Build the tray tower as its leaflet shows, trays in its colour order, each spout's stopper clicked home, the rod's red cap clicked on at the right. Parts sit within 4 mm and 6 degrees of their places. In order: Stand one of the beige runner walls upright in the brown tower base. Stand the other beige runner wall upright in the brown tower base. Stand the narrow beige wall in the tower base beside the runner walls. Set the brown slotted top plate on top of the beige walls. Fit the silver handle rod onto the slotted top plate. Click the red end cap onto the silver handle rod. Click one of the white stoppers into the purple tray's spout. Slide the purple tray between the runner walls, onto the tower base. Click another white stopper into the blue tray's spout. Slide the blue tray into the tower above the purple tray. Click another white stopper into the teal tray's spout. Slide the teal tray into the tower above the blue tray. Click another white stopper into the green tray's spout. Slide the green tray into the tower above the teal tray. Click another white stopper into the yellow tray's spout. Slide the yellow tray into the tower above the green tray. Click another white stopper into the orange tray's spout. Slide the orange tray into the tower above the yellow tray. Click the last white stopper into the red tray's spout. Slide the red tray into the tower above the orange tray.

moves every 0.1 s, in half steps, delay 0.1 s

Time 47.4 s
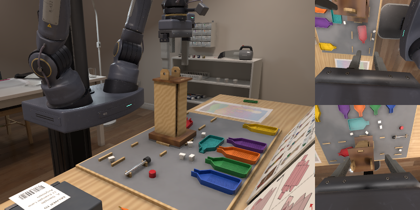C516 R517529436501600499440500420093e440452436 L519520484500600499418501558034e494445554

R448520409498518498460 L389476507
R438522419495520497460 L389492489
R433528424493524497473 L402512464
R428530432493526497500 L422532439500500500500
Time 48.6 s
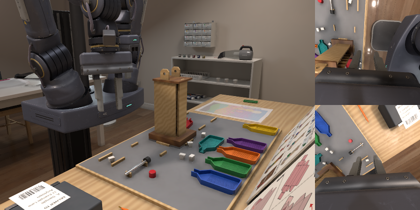C516 R474548389505599486407499463032e414449431 L475540448500600500418500558034e487449522

R443522453495522497500 L519566416
R471510478 L536568421
R493500497 L549568422
L553568423
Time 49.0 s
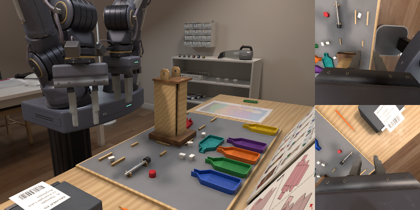C516 R464552380505598483403501475032e412449431 L479554430500600500418500558034e488459502

L554566425
L554566425
L554564425
L554566427
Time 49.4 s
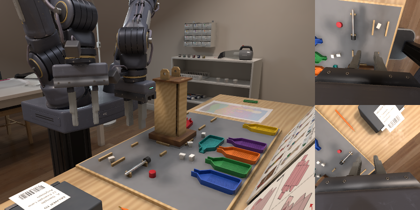C516 R464552380505598483403500474032e412449431 L489569414500600500418500558034e491476487

L543552442
L523526473
hold
L503496503
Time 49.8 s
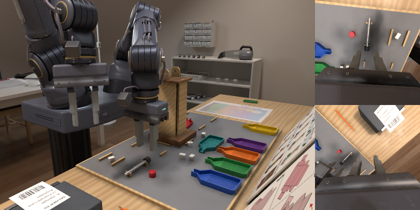C516 R464552380505598483403500474032e412449431 L496578404500600500419500558034e493492478

hold
hold
hold
R501498504 L502498502
hold
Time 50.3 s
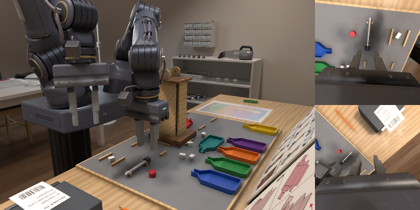C516 R464552380505598483403500474032e412449431 L497578404500600500418500558034e493491478

hold
hold
R500498502 L499530504
L499558504
